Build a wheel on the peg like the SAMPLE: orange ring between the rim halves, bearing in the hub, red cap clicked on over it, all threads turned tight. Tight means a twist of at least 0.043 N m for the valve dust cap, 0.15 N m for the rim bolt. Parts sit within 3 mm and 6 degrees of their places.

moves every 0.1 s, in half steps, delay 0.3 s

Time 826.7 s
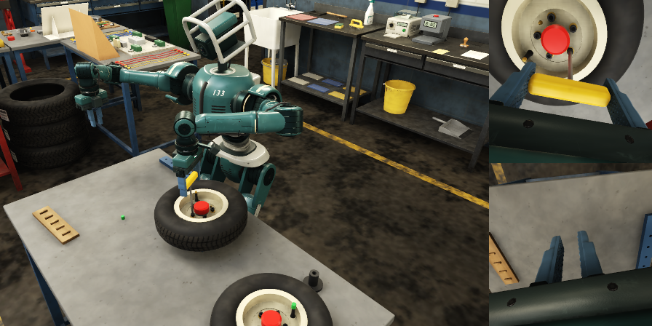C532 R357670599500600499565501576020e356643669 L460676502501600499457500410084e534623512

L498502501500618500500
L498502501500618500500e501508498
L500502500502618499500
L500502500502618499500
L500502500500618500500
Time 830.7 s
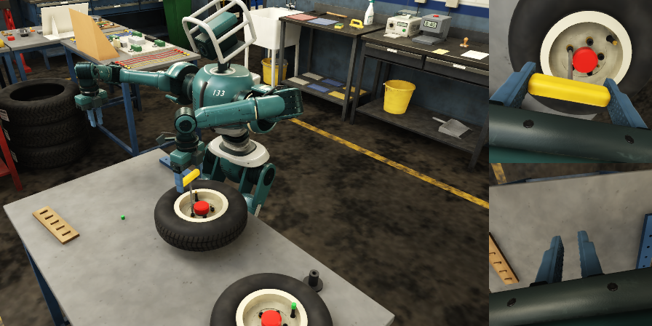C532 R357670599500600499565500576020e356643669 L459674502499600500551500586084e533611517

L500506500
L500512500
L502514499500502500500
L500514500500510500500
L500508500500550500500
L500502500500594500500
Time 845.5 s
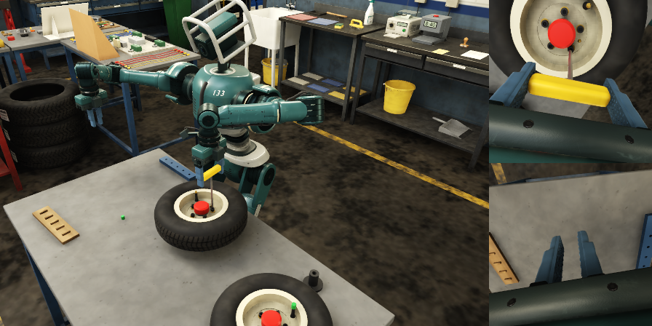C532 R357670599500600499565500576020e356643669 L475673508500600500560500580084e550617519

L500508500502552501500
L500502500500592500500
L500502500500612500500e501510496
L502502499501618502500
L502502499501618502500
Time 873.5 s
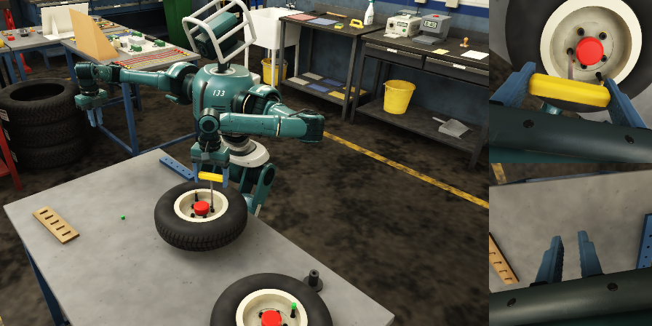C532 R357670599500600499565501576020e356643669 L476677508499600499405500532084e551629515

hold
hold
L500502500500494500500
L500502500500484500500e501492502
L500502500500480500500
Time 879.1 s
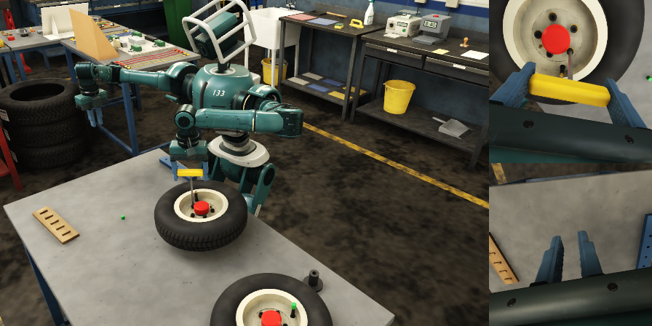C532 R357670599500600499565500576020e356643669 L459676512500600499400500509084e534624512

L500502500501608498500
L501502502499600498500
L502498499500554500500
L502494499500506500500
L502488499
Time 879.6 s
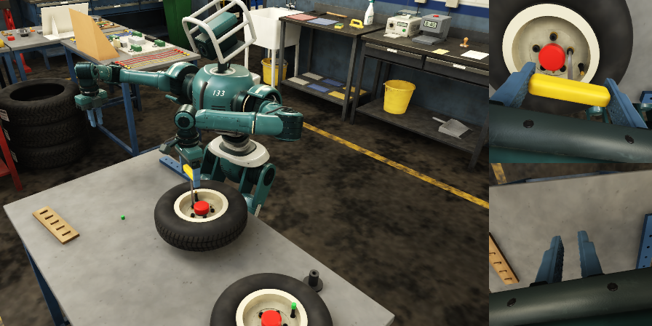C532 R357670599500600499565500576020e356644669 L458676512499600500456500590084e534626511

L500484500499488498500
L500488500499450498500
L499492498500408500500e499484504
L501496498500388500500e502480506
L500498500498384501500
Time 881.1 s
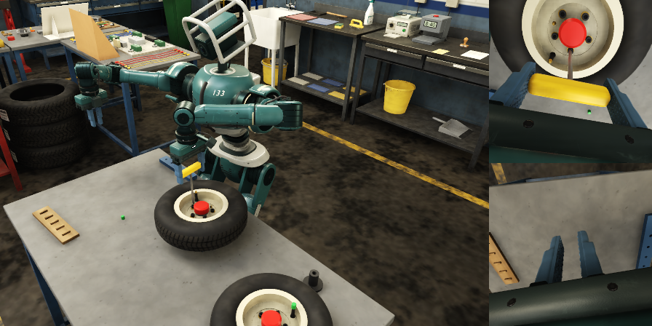C532 R357670599500600499565501576020e356643669 L459673512502600500446501416084e534619513

L501500502500384500500e498480509
L499500502498384499500
L499498502498384499500
L498500501498382501500
L498500501500382500500e499476513
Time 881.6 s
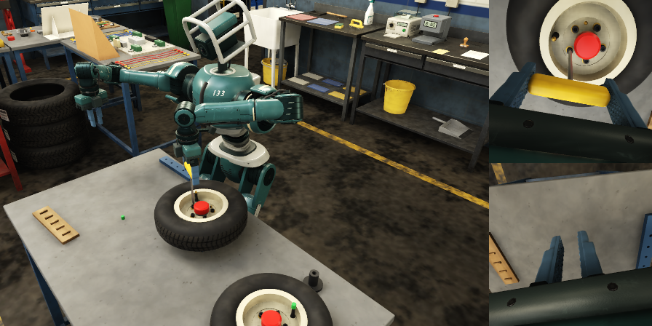C532 R357670599500600499565501576020e356643669 L459673513501600501550500414084e534614515

L500500500500384500500
L498498501498384501500e502490506
L498500501500384500500
L499500498500384500500e501504498
L499498498500392500500
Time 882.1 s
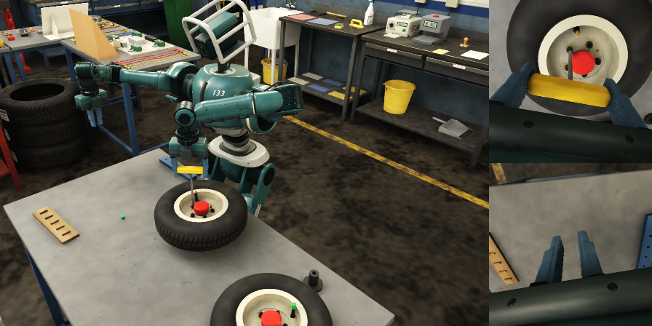C532 R357670599500600499565501576020e356643669 L459673513500600501600499506084e533609518

L500500500500432500500
L500500500500476500500
hold
hold
L500504500
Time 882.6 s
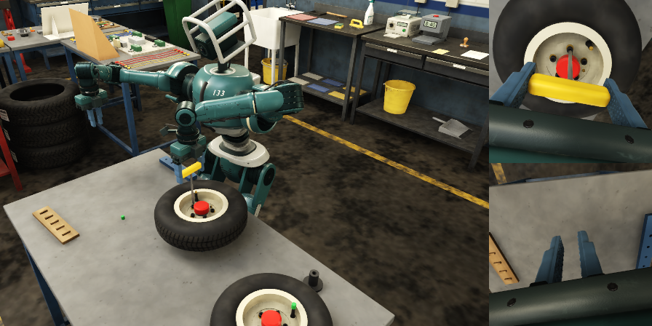C532 R357670599500600499565501576020e356643669 L459673513499600501562500579084e534608518

L498510501
L498514501
L500514500498510501500
L502510501498552501500
L502502499500594500500
L502502499500614500500
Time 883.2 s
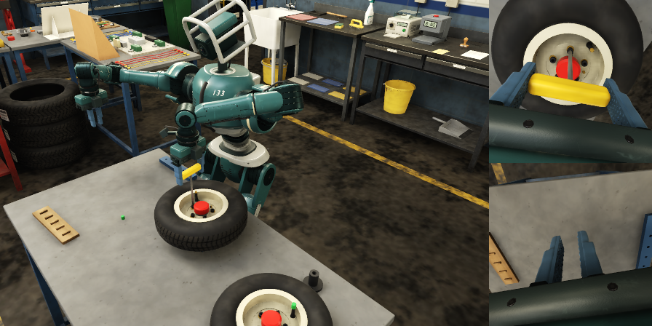C532 R357670599500600499565500576020e356643669 L459675513499600501562500579084e533609518

L502502499500618500500
L502502499500618500500
L502502499500618500500e498516492
L502502499500618500500
L502502499500616500500
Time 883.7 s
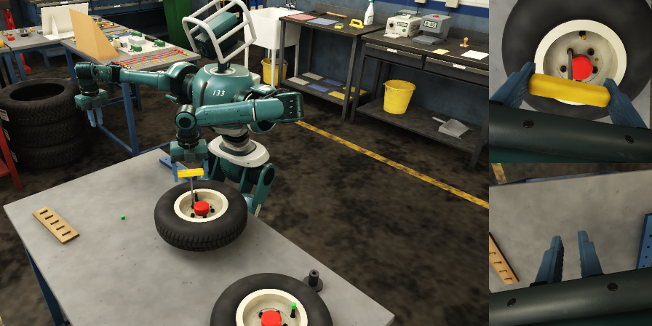C532 R357670599500600499565501576020e356643669 L459676513500600501600500509084e534614515

L501502498499618498500
L501502498499618498500e497510497
L501502498502618499500
L501502498500616500500
L501502498499618498500e501510496
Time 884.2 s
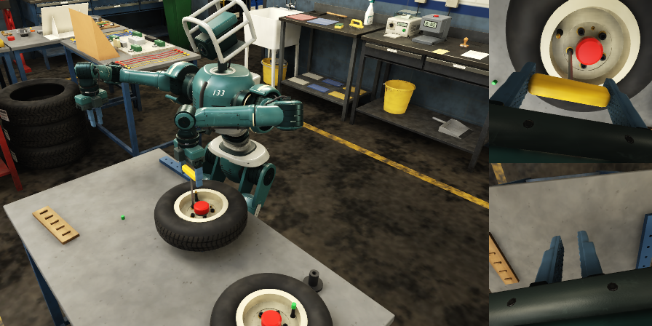C532 R357670599500600499565501576020e356643669 L459676513501600501552500415084e534619513

L499502498499618498500
L499502498499616498500
L499502498499618498500
L499502498499618498500e499506498
L499502498499618498500
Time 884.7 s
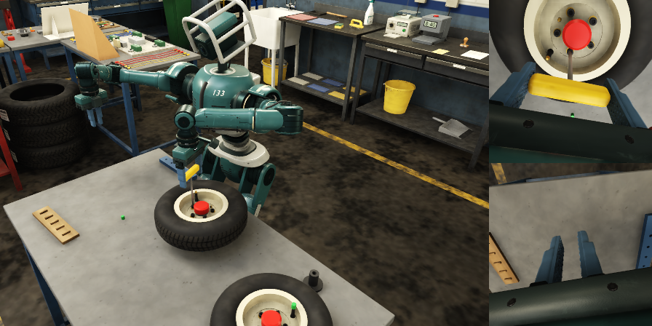C532 R357670599500600499565501576020e356643669 L459676512501600499447500415084e534622512

L499502498499618498500
L500502500499616498500
L500502500499618498500e501508498
L500502500499618498500
L500502500499618498500
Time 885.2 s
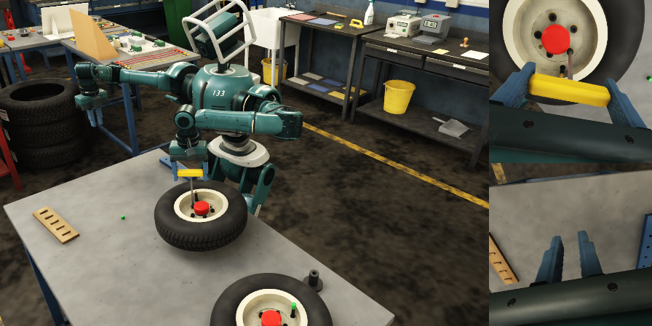C532 R357670599500600499565501576020e356644669 L459676512500600499400500510084e534626511

L500502500499608498500e499506498
L500498500500558500500
L501494498500508500500
L499488498499492498500
L500482500498488499500
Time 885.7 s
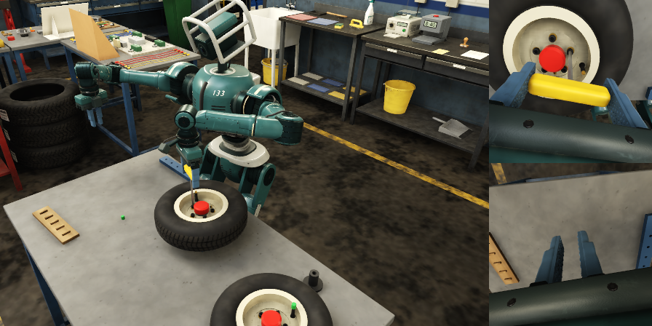C532 R357670599500600499565501576020e356643669 L459676513499600499462500593084e534629510

L500486500498450499500
L502492499500408500500
L502496499500388500500e501486504
L502498499500384500500
L500500500499384502500
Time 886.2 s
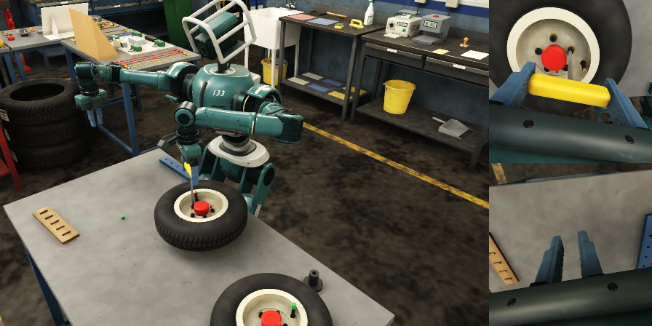C532 R357670599500600499565501576020e356643669 L459674512499600499450501587084e534627510

L500500500499384502500e502484506
L502500499500384500500
L502500499500384500500
L501500502500382500500
L501498502500384500500e500482506
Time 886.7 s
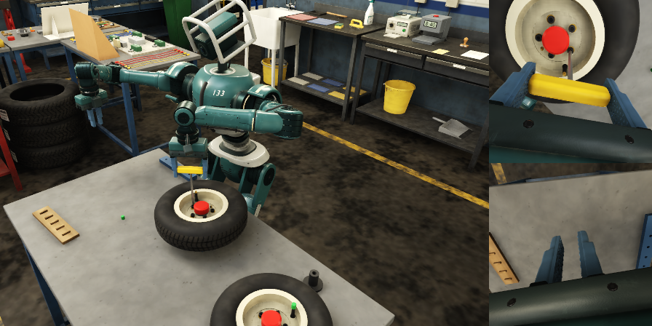C532 R357670599500600499565500576020e356643669 L459673512500600498400500498084e534624512

L501498502498384501500
L501500502498384501500
L501502502500384500500
L500500500501384502500e502486506
L498498501498384501500
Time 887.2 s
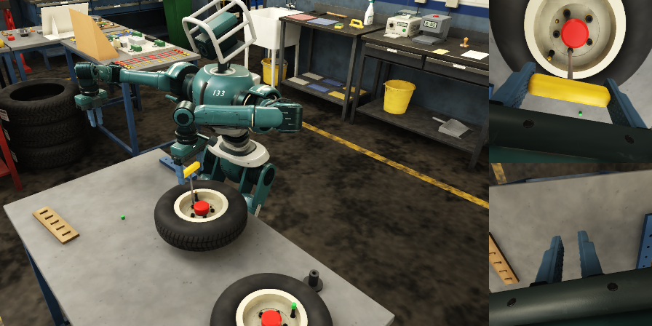C532 R357670599500600499565501576020e356643669 L459673512502600499457500410084e534620513

L499498502500384500500
L499500502500382500500e502482508
L500500500500382500500
L498500501498384501500
L498500501500384500500e501480510
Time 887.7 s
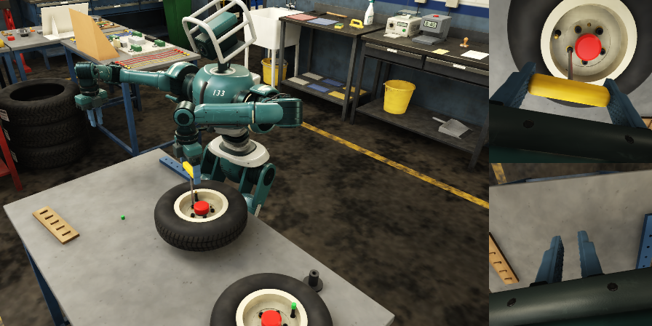C532 R357670599500600499565501576020e356643669 L459673513501600501560500420084e534617514

L498498501500384500500
L500498500500384500500
L500500500500384500500e499478513
L499500498500392500500
L498498501500432500500
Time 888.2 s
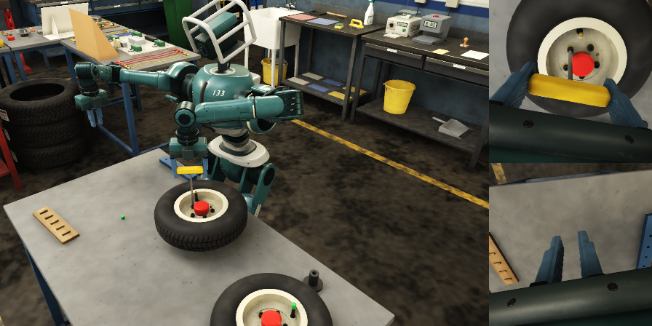C532 R357670599500600499565500576020e356643669 L459673513500600501598500518084e534612517

L498500501500474500500
L500500500
hold
L500500500
L502506499
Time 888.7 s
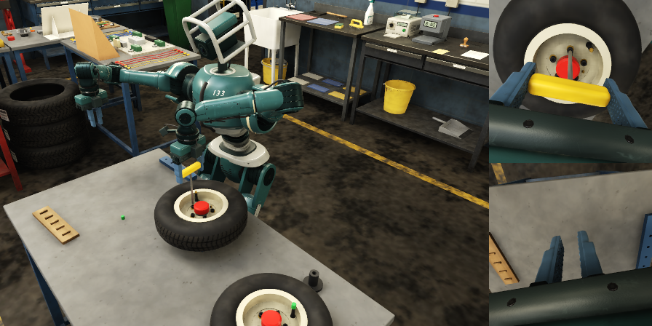C532 R357670599500600499565501576020e356643669 L459673513499600501560500580084e534608519

L502512499500502500500
L502514499500504500500
L500514500500512500500
L500508500500552500500
L502504499499596498500
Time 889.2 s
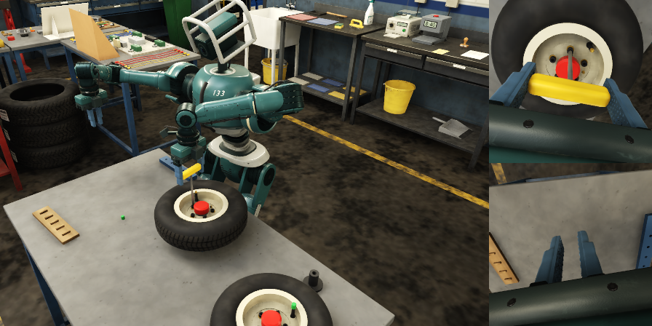C532 R357670599500600499565501576020e356643669 L459675513499600501561500579084e534608519

L502502499500614500500e502516491
L502502499500616500500
L502502499500618500500
L502502499500618500500
L504502499500618500500e500516494
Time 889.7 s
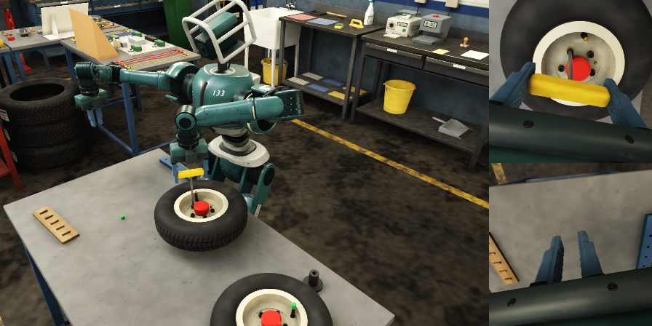C532 R357670599500600499565501576020e356643669 L459676513500600502598500520084e534612516

L502502499500618500500
L501502498499618498500
L501502498499618498500e498512494
L501502498500618500500
L501502498500618500500
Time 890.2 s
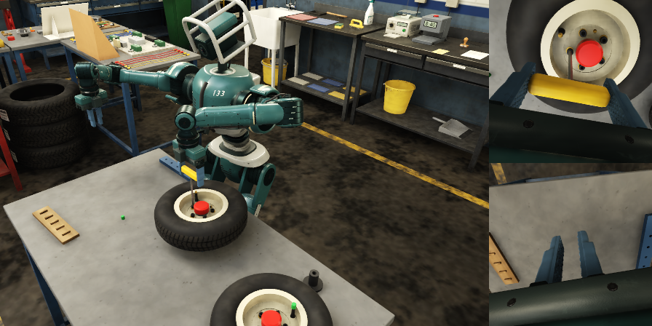C532 R357670599500600499565501576020e356644669 L459676513501600501561500421084e534617514

L501502498499618498500e498514494
L499502498499618498500
L499502498499618498500e499510496
L499502498499618498500
L499502498499618498500
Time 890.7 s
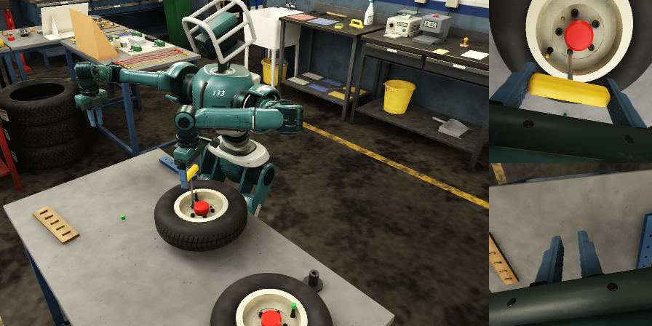C532 R357670599500600499565501576020e356643669 L459676512501600500456500410084e534621512

L499502498499618498500e503508497
L499502498499618498500
L500502500499618498500
L500502500499618498500
L500502500499618498500e501508498
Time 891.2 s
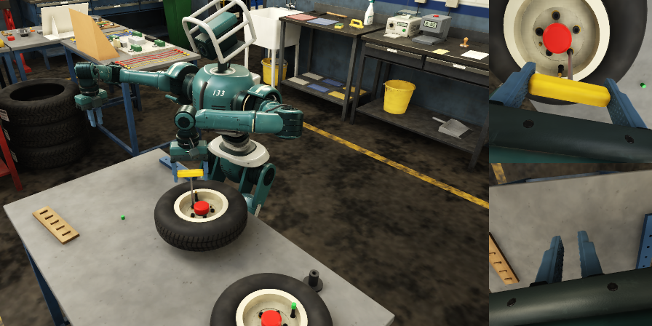C532 R357670599500600499565501576020e356643669 L459676512500600499400500500084e534625511

L500502500499618498500
L500502500499610498500
L502498499499560498500
L501494498499508498500
L501488498499492498500
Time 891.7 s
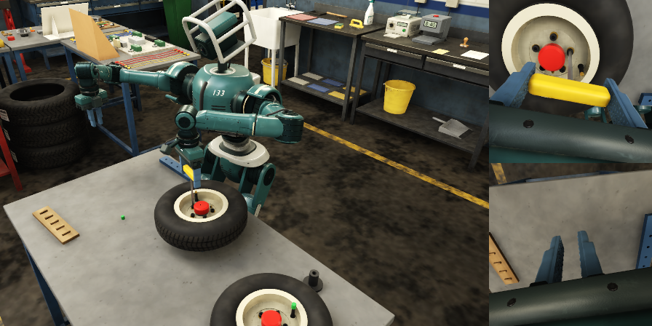C532 R357670599500600499565501576020e356643669 L459676513499600499455500589084e534628510

L502482499498486499500
L502486499498448499500e499482504
L500492500498408501500e500478506
L500496500500388500500e499484504
L500498500501384502500
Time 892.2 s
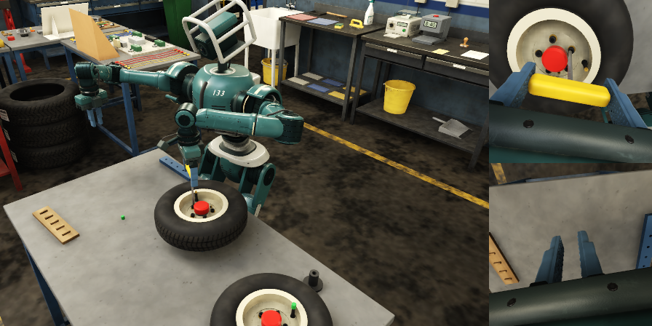C532 R357670599500600499565500576020e356643669 L459674512499600499460501591084e534628510

L499498498501384502500
L502500499500384500500e499486504
L502500501500384500500
L501498502498384501500
L500500500500384500500e500484506
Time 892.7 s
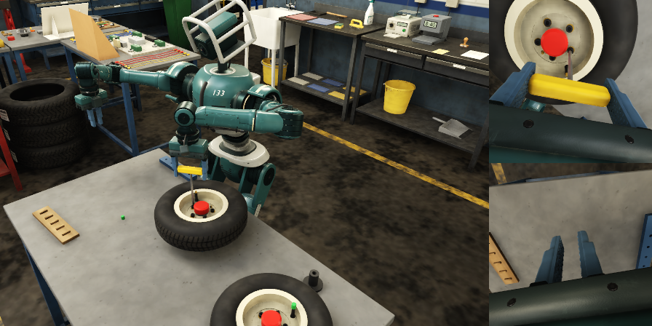C532 R357670599500600499565501576020e356643669 L459674512500600499401500510084e534624511

L500500500501384502500
L501498502498382501500
L502500501498384501500e502484506
L501500502500384500500
L501498502501384502500
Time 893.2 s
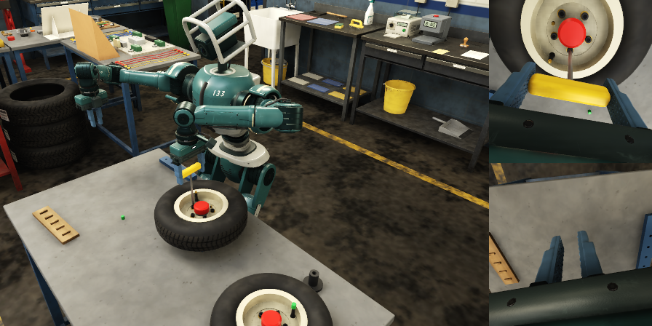C532 R357670599500600499565500576020e356644669 L459673512501600499446500416084e534620513

L498500501500384500500e502482508
L500500500500384500500
L499498502500384500500
L499500502498382501500
L498500501500384500500e499478511
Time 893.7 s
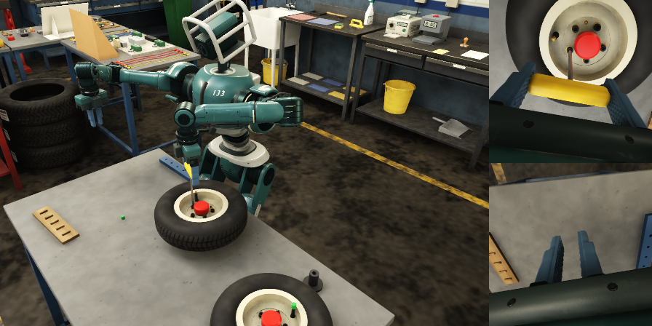C532 R357670599500600499565500576020e356643669 L459674513501600501550500413084e534616514

L498500501500384500500
L500498500500382500500
L500500500500384500500
L498500499500384500500
L498500499500390500500e499494502
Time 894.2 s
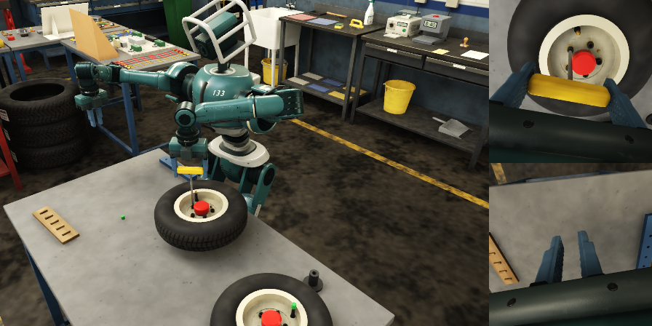C532 R357670599500600499565500576020e356643669 L459674513500600501600500505084e534611517

L500498500500432500500
L500500500500476500500
L500500500
hold
L500500500500500500500
